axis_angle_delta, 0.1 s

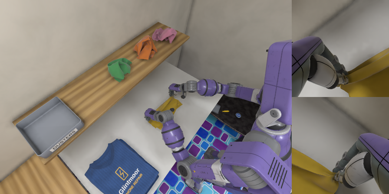R 577 -136 841, 6 1 -100, 100 0 6, 0, tips 15 43 123, 22 53 126, 5 41 121, -12 47 122. L 575 119 839, 5 0 -100, -100 -1 -5, 0, tips 18 -41 125, 22 -53 126, 3 -49 125, -13 -47 122. Base. Camera 288 509 1826, 36 -42 -83, -76 -65 0

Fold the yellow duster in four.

right position: 1.7 0.0 -1.5; rotation: 0.05 1.00 0.00 1.0; gripper: 0.0; thumb: 0.7 3.7 -2.3; index: -0.4 -2.8 -1.5; middle: 0.1 -0.5 -0.4; ring: 0.0 0.0 0.0
left position: 1.7 0.0 -1.5; rotation: 0.05 1.00 0.00 0.5; thumb: 0.4 -4.4 -2.7; index: -0.4 3.0 -1.6; middle: 0.2 1.1 -0.7; ring: 0.0 0.0 0.0
base: 0.0 0.0 0.0
